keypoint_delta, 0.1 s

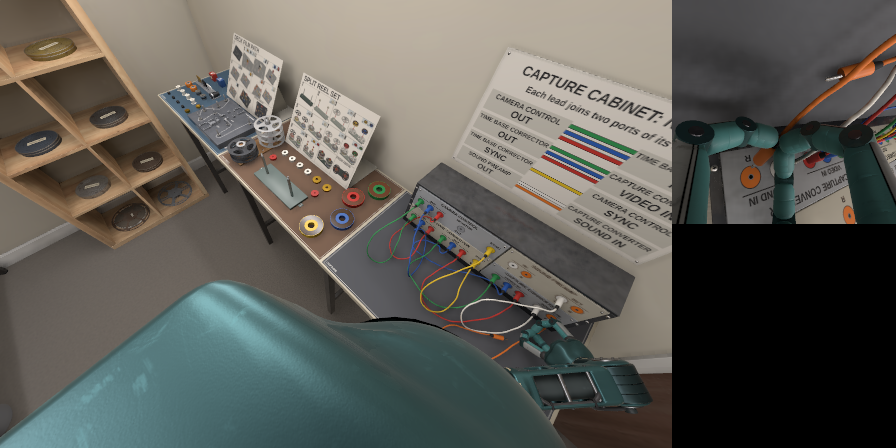R 537 718 117, -1 73 69, -60 -55 58, 3, tips 0 -15 137, 4 3 135, -8 5 135. Base. Camera 1614, 0 84 55, 100 0 0

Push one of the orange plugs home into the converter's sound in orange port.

R497500506498498502504503497t500506497i494497497m503498498 B500500500
